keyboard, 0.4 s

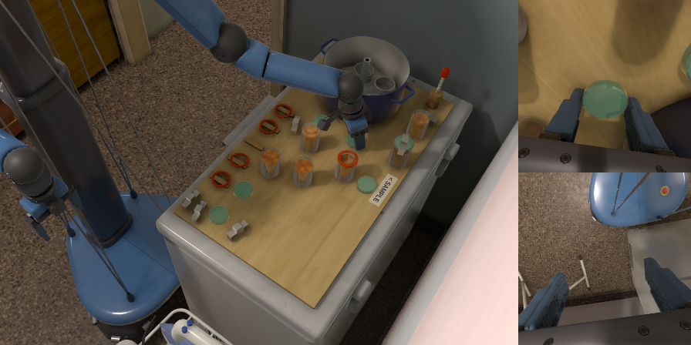R -490 1047 596, 0 100 0, 59 0 81, 94. L 270 1119 904, 24 97 6, -24 0 97, 52. Base. Camera 2000, -1 82 57, 100 1 0

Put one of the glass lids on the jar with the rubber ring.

L> a6 r55 s16 e4 x10
